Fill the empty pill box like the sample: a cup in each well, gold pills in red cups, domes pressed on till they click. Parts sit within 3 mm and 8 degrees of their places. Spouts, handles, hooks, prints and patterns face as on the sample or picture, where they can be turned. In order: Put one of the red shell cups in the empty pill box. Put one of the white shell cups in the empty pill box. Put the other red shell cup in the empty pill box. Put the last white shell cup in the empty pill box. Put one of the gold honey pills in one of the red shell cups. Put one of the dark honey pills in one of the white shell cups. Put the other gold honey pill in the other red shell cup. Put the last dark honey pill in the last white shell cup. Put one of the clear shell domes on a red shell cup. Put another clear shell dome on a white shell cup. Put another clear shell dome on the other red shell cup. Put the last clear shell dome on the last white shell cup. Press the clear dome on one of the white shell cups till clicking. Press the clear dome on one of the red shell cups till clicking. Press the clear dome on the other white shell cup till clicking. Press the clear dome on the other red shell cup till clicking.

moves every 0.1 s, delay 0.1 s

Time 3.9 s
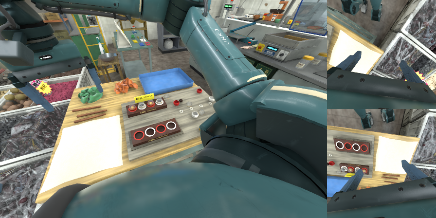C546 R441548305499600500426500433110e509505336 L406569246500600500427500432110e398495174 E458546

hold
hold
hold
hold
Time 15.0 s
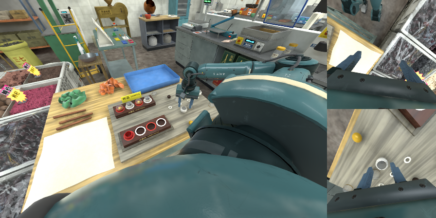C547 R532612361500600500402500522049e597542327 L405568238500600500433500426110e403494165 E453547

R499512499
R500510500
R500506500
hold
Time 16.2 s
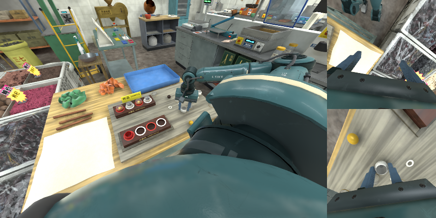C547 R532617361500600500402500522037e596541328 L405568238500600500433500426110e403494165 E453547

R483478489
R470479480
R461484475
R458490473
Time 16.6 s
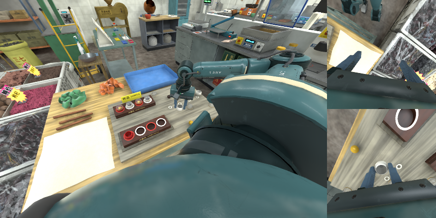C547 R523607355500600500402500522037e594541331 L405568238500600500433500426110e403494165 E453547

R458494472
R458496472
R457498471e457490527 Le500500499
R457499471
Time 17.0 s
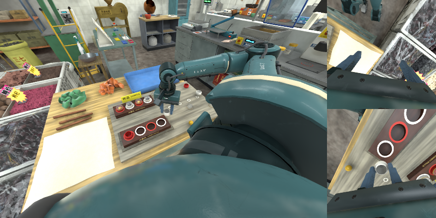C547 R504605342500600500402500522037e580538342 L405568238500600500433500426110e403494165 E453547

R457499473
R458501472
R460503473
R462504475
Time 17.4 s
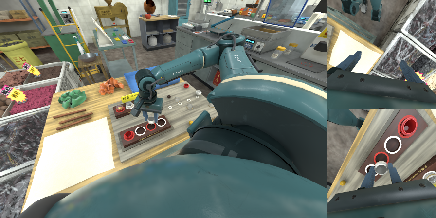C547 R485605330500600500402500522037e558534352 L405568238500600500433499426110e403494165 E453547

R471505481e461496505
R481504488e475497502
R491502495
hold
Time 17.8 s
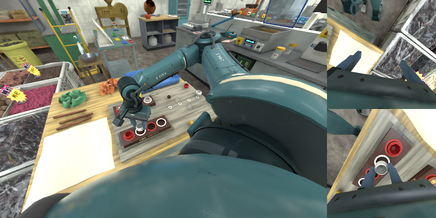C547 R474607323500600500402500522037e540533355 L405568238500600500433500426110e403494165 E453547

R500500500
hold
R500501500
R500506501
R500512501
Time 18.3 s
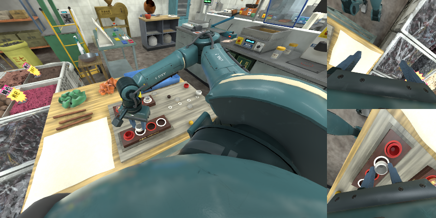C547 R474607323500600500402500522037e540534355 L405568238500600500433500426110e403494165 E453547

R501515500
R501513500
R500508500
R500504500500500500509
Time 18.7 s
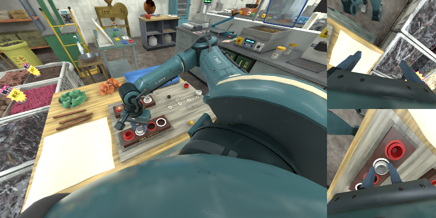C547 R474613323500600500402500522037e539536355 L405568238500600500433500426110e403494165 E453547

hold
hold
R500500500
R500499500
R501490502
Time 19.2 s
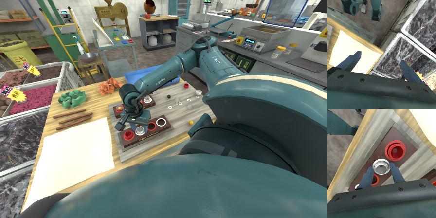C547 R474614323500600500402500522046e539537355 L405568238500600500433500426110e403494165 E453547

R505482507
R515483521
R524489535500501500503
R530493542
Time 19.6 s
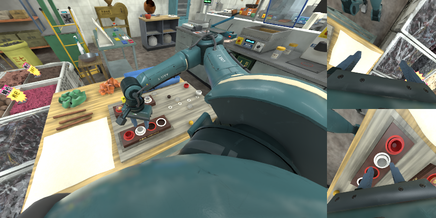C547 R477608327500600500402500522046e545535354 L405568238500600500433500426110e403494165 E453547

R531495544500501500500
R531497544
R531498544500502499500
R531499544
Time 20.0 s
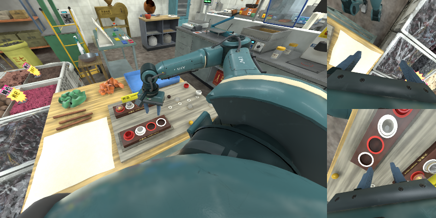C547 R490606346500600500403500523049e564536350 L405568238500600500433500426110e403494165 E453547

R531499544501501500500
R531500544501501500500
R531501544500502500500
R530501544
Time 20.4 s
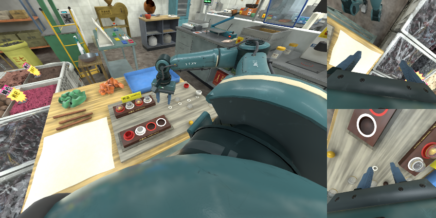C547 R504605365500600500403500525049e575537345 L405568238500600500433500426110e403494165 E453547

R530501544501501500500
R531502544501501499500e503498498
R531502544500502499500e499498501
R530503543e496498503
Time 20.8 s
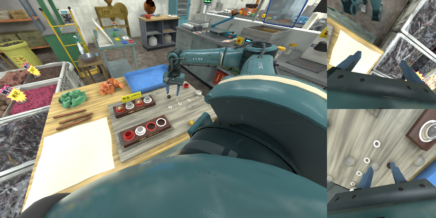C547 R518606385500600500404500528049e579538343 L405568238500600500433500426110e403494165 E453547

R531504543501501500500e493499504 Le501499500
R531505544501501500500
R530505544501501500500
R529507542501502500500
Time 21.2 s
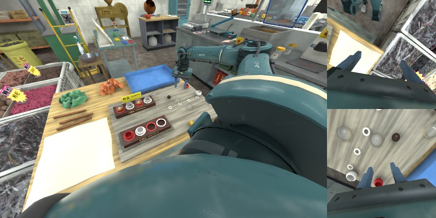C547 R531608404500600500404500530049e575538345 L405569238500600500433500426110e403494166 E453547

R527509539
R521509530500501499500
R513508520
R506505510
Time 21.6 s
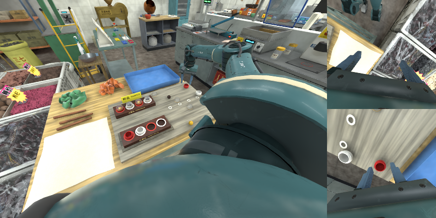C547 R543611420500600500405500532049e564540350 L405568238500600500433500426110e403494165 E453547

R502502503501500500500
R500500500
hold
R499501499
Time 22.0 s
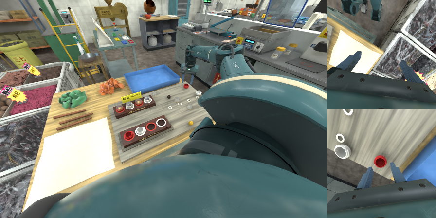C547 R544612423500600500405500532049e561542351 L405568238500600500433500426110e403494166 E453547

R498506495
R498510491
R499512493
R500511498
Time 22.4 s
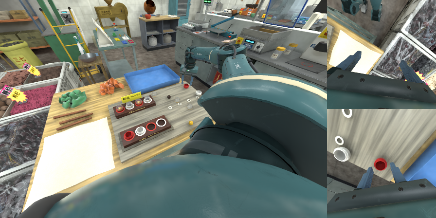C547 R544615421500600500405500532049e564542350 L405568238500600500433500426110e403494166 E453547

R499507500
hold
hold
R500500500500500500486
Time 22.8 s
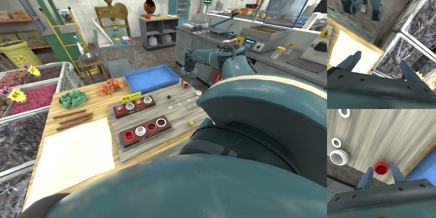C547 R543618420500600500405500532049e564543350 L405569238500600500433500426110e403494166 E453547

hold
hold
hold
R500498500
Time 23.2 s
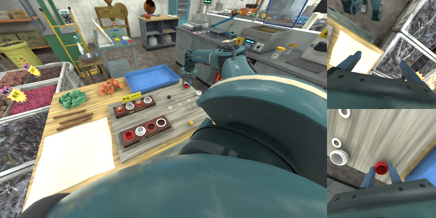C547 R543618420500600500405500532037e564543350 L405568238500600500433500426110e403494166 E453547

R499489498
R497481494
R488479481
R479482467
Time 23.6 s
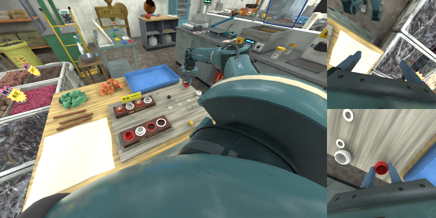C547 R543614419500600500405500532037e566541349 L405568238500600500433500426110e403494166 E453547

R474487459
R472491456
R471494455
R471495455
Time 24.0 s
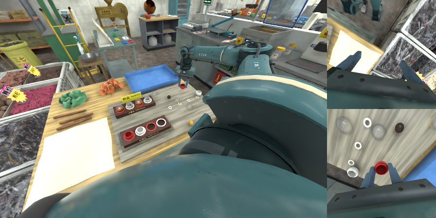C547 R532607402500600501405500532037e578538344 L405568238500600500433500426110e403494166 E453547

R471496454
R472498454
R472498455
R472499455
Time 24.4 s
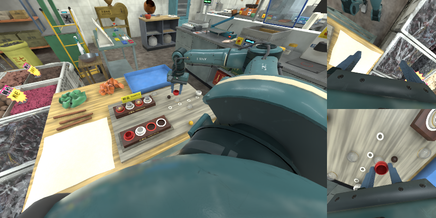C547 R520606383500600501405500532037e582539341 L405568238500600500433500426110e403494166 E453547

R471499455
R471500455e489496507 Le501500500
R471500455e485494508
R472500456e481495511
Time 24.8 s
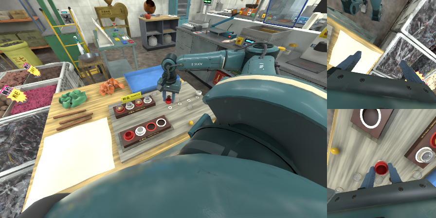C547 R508605363500600501405500532037e579538343 L405568238500600500433500426110e403494166 E453547

R472502456e477497513
R472502455e472496513 Le498503499
R473503457e469496514
R475503461e466498512
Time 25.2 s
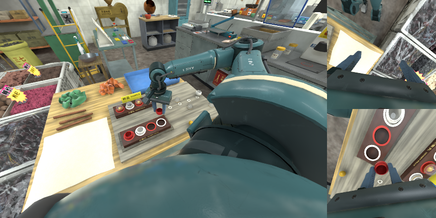C547 R495605343500600501405500532037e569536348 L405568238500600500433499426110e403494165 E453547

R481504469e470498509
R487503480
R493501490
R498501497
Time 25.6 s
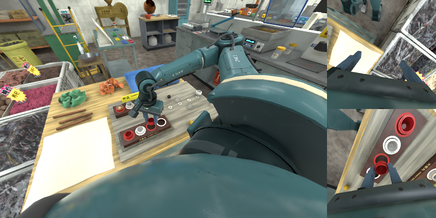C547 R487607330500600501405500532037e556534352 L405568238500600500433500426110e403494165 E453547

hold
hold
hold
R500507500
R500513500
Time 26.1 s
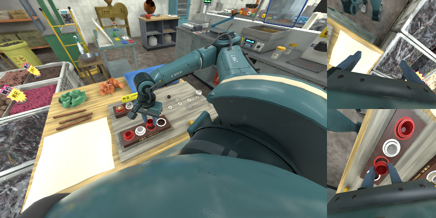C547 R486607329500600500405500532037e556535353 L405568238500600500433500426110e403494165 E453547

R500515500
R500513500
R500508500
R500504500500500500509
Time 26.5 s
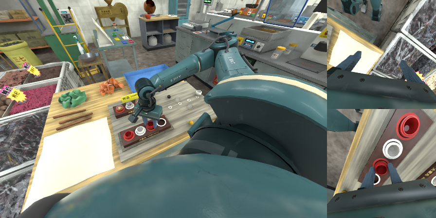C547 R487613329500600500405500532037e554537353 L405568238500600500433500426110e403494165 E453547

hold
hold
hold
R500498500
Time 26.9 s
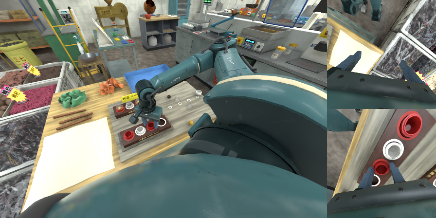C547 R487614329500600500405500532046e554537353 L405568238500600500433500426110e403494165 E453547

R502490502
R507481507
R521482518
R534488530500499500503
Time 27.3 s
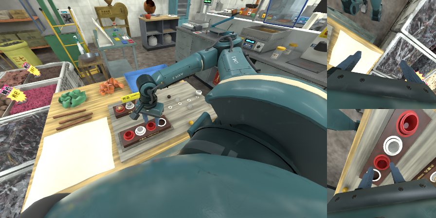C547 R489608331500600500405500532046e557536352 L405568238500600500433500426110e403494165 E453547

R541493536500498500500
R542496537500498500500
R542497537500497500500
R542498537500497500500
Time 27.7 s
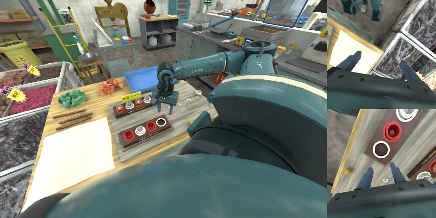C547 R506605347500600500404500529049e578538344 L405568238500600500433500426110e403494165 E453547

R543499537500497499500
R542500537
R542501537500498500500e518507480
R542502537501497500500
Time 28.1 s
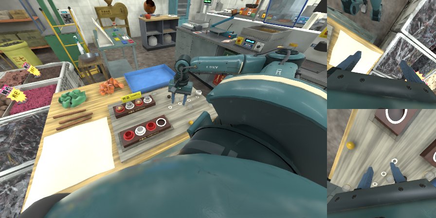C547 R525605363500600499403500526049e592540333 L405568238500600500433500426110e403494165 E453547

R542503537501497500500
R542504537500497499500
R542504537500497499500
R541506537501497499500
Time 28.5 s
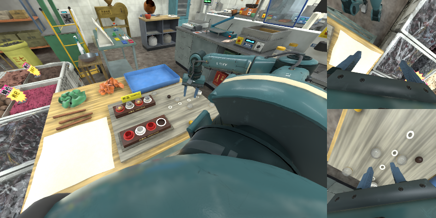C547 R543606379500600499402500522049e597541328 L405568238500600500433500426110e403494165 E453547

R540508536501497500500e497501502
R537509533501497500500e495502506
R528509525
R519509517500499499500
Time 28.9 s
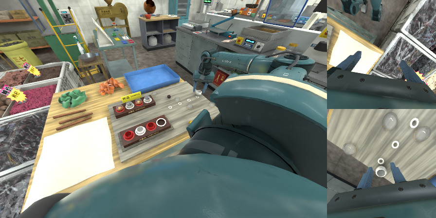C547 R560610394499600500402499518049e596541329 L405568238500600500433500426110e403494165 E453547

R509505509
hold
R499500500
hold
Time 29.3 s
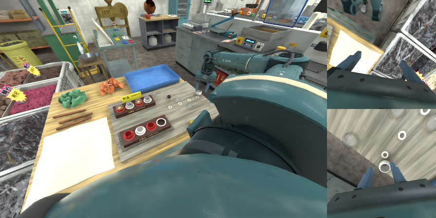C547 R564611397500600500401500517049e594541331 L405568238500600500433500426110e403494165 E453547

R499501501
R497506505
R494511509
R495512507
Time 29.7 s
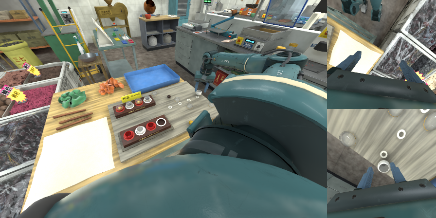C547 R563613399500600500401500517049e593541332 L405568238500600500433500426110e403494165 E453547

R499511503
R500506500
hold
hold
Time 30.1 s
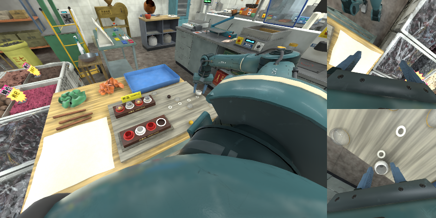C547 R562617400500600500401500517049e591540334 L405568238500600500433500426110e403494165 E453547

R500500500500500500486
hold
hold
hold
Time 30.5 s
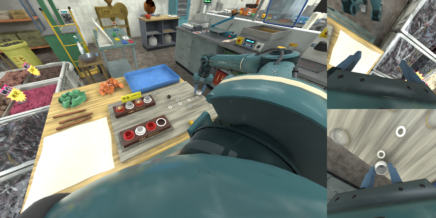C547 R562617400500600500401500517037e591540334 L405568238500600500433500426110e403494165 E453547

R500499500
R498489498
R494479494
R482478482
R470482470
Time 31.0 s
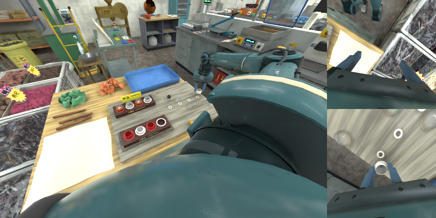C547 R561612399500600500401500517037e592540333 L405568238500600500433500426110e403494165 E453547

R463486463
R461490461e505503493
R461494460e503504496
R461496460e500502500
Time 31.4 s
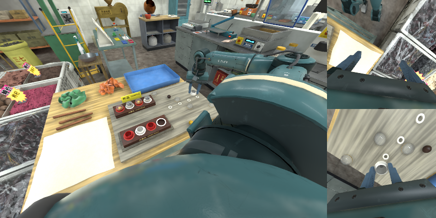C547 R546606384500600500401500517037e596541329 L405568238500600500433500426110e403494165 E453547

R461498460
R460498460
R460499460
R461500459
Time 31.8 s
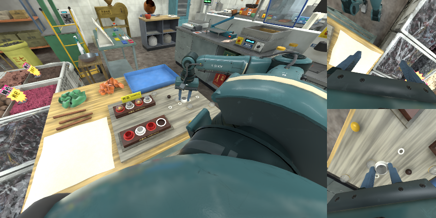C547 R529605366501600500401501517037e594541331 L405568238500600500433500426110e403494165 E453547

R460501459
R461502460500500501500
R462503462
R465504464
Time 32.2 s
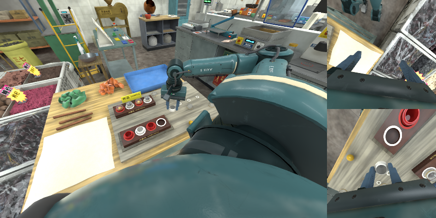C547 R512605349500600501401500517037e585539339 L405568238500600500433500426110e403494165 E453547

R472504472e469493519 Le500500499
R481504481
R491502491
R498501497
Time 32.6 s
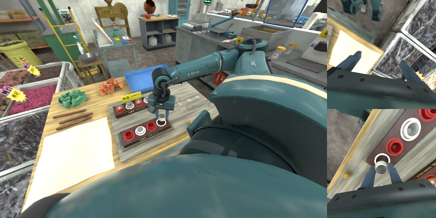C547 R500607336500600501401500517037e572536347 L405568238500600500433500426110e403494165 E453547

hold
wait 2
R500500500
R500503500
R500510500
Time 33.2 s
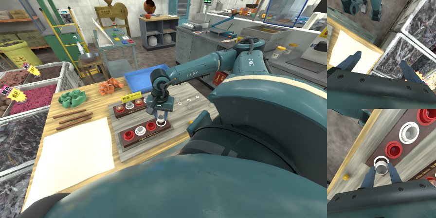C547 R499607335500600500401500517037e572536347 L405568238500600500433500426110e403494165 E453547

R500514500
R500514500
R500510500
R500506500
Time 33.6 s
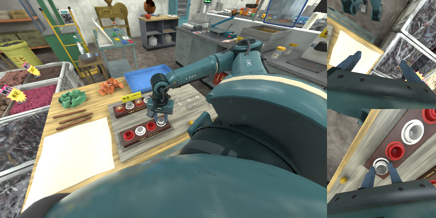C547 R499612335500600500401500517037e571537348 L405568238500600500433500426110e403494165 E453547

R500503500500500500509
R500501500
hold
hold
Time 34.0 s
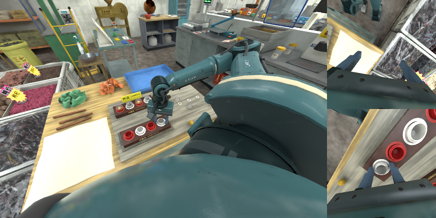C547 R499614335500600500401500517046e570538348 L405568238500600500433500426110e403494165 E453547

R500495500
R500486500
R507481501
R520481501500499500500
